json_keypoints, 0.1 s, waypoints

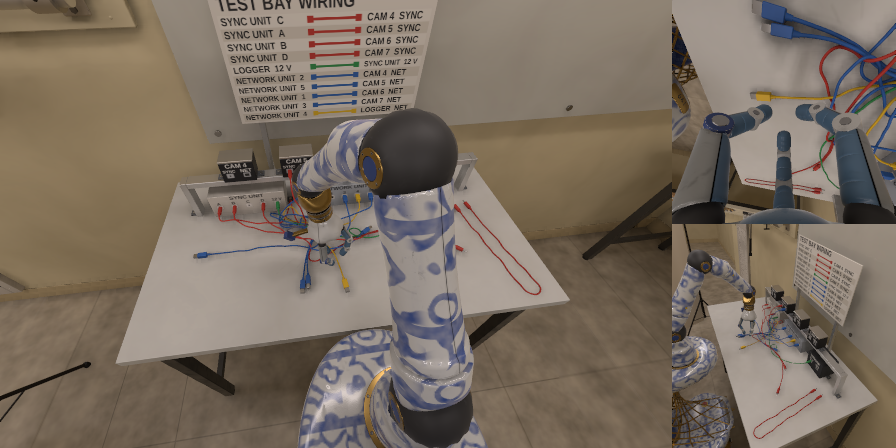R 435 88 895, -12 -18 -98, 92 -40 -4, 32, tips 0 -24 147, 21 12 146, -21 12 147. Base. Head -8 50. Camera 16 141 1525, 64 -9 -77, -14 -99 0
{"arm": {"points": [449.5, 109.8, 1011.7, 411.6, 98.5, 895.5, 459.2, 77.9, 893.6], "thumb": [0.0, -24.1, 146.8], "index": [21.1, 11.7, 146.2], "middle": [-20.5, 11.7, 146.6]}, "base": [0.0, 0.0, 0.000], "head": [-0.140, 0.872]}

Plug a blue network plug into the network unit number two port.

{"arm": {"points": [439.3, 136.6, 1010.0, 399.5, 140.9, 894.0, 436.3, 104.0, 891.7], "thumb": [0.0, -23.9, 146.7], "index": [21.2, 11.8, 146.2], "middle": [-20.6, 11.8, 146.5]}, "base": [0.4, 0.0, 0.001], "head": [-0.146, 0.872]}
